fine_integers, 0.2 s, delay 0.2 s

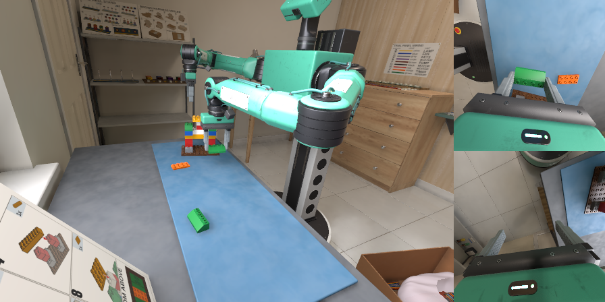R 464 -320 192, 0 -1 -100, 18 98 -1, 110. L 487 108 92, -1 0 -100, 99 -14 -1, 62. Base. Camera 776 788 401, -40 -82 -40, -91 42 6
46364,-31963,19207,2895,31269,-232,11000,48707,10819,9168,-23645,-20582,14,6241,0,0,0

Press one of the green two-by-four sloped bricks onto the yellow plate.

46363,-31971,19205,2894,31268,-244,11000,48712,6967,16605,-19519,-24526,28,5070,6,2,0
